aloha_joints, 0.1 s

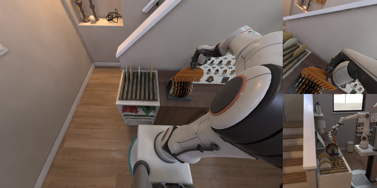R joints 33 -7 115 18 49 -64, 539 -196 362, 5 0 -100, 100 0 5, 0, tips 21 55 176, 34 76 178, 9 77 177, -15 61 79, -31 60 72. Torso joints 578. Base. Camera 11 158 811, 54 2 -84, 3 -100 0
[0.576, -0.126, 2.004, 0.321, 0.849, -1.109, 0.00, 0.021, 0.055, 0.176, 0.034, 0.076, 0.178, 0.009, 0.077, 0.177, -0.015, 0.061, 0.079, -0.031, 0.060, 0.072, 0.578, 0.000, 0.000, 0.000]

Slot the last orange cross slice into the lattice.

[0.575, -0.121, 2.014, 0.329, 0.831, -1.090, 0.00, 0.023, 0.069, 0.172, 0.033, 0.070, 0.176, 0.008, 0.071, 0.175, -0.015, 0.062, 0.079, -0.031, 0.059, 0.072, 0.578, 0.000, 0.000, 0.000]
